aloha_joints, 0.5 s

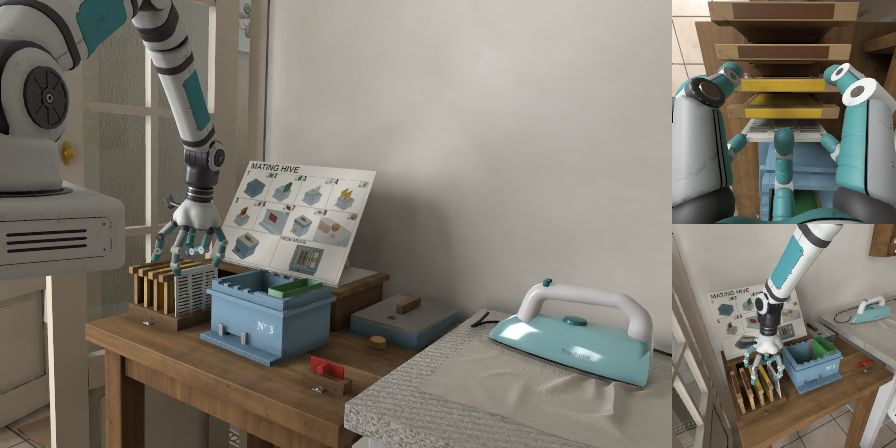R joints -42 47 92 12 37 70, 482 425 940, -4 14 -99, 79 -60 -12, 92, tips 0 -83 147, 76 -24 147, 35 47 147, 12 -16 109, -56 -19 147. Torso joints 793. Base. Camera -25 -698 1227, 63 76 -15, 77 -63 5
[-0.732, 0.824, 1.606, 0.218, 0.654, 1.213, 0.58, 0.000, -0.083, 0.147, 0.076, -0.024, 0.147, 0.035, 0.047, 0.147, 0.012, -0.016, 0.109, -0.056, -0.019, 0.147, 0.793, 0.000, 0.000, 0.000]

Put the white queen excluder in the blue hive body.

[-0.732, 0.802, 1.612, 0.213, 0.670, 1.219, 0.48, 0.000, -0.083, 0.147, 0.076, -0.024, 0.146, 0.026, 0.038, 0.146, 0.012, -0.016, 0.110, -0.045, -0.014, 0.146, 0.793, 0.000, 0.000, 0.000]
